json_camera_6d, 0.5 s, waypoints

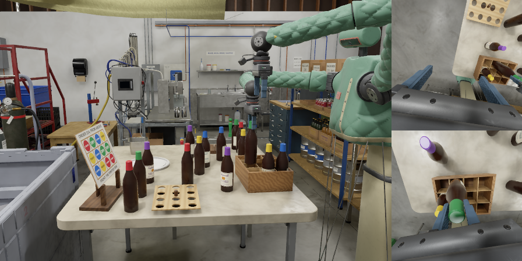R 306 -21 1752, 1 98 20, -26 -19 95, 33. L 269 -154 1343, 1 98 20, -4 -20 98, 110. Base. Camera 667, -1 -98 -20
{"right": {"position": [0.306, -0.021, 1.752], "rotation": [-0.966, 0.064, -0.250, -0.258, -0.193, 0.947], "gripper": 0.033}, "left": {"position": [0.269, -0.154, 1.343], "rotation": [-0.999, 0.017, -0.042, -0.045, -0.202, 0.978], "gripper": 0.110}, "base": [0.000, 0.000, 0.000]}

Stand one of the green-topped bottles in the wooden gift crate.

{"right": {"position": [0.307, 0.039, 1.765], "rotation": [-0.966, 0.075, -0.248, -0.257, -0.187, 0.948], "gripper": 0.000}, "left": {"position": [0.269, -0.155, 1.343], "rotation": [-0.999, 0.017, -0.042, -0.044, -0.202, 0.978], "gripper": 0.110}, "base": [0.000, 0.000, 0.000]}
